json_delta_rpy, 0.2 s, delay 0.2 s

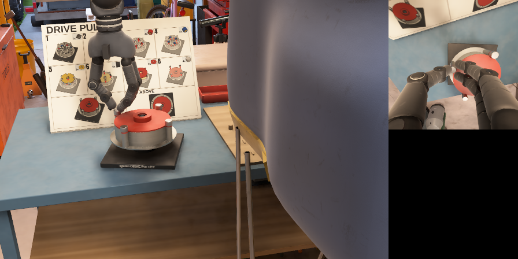R 654 278 121, 0 -1 -100, -42 -91 1, 5, tips 0 -14 177, 15 13 178, -15 13 178. Camera -428 410 534, 87 -26 -42, -30 -95 -2

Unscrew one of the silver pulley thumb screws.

{"arm": {"position": {"x": -1.8, "y": -0.7, "z": 0.5}, "rotation": {"roll": -0.4, "pitch": 0.1, "yaw": -18.3}}}
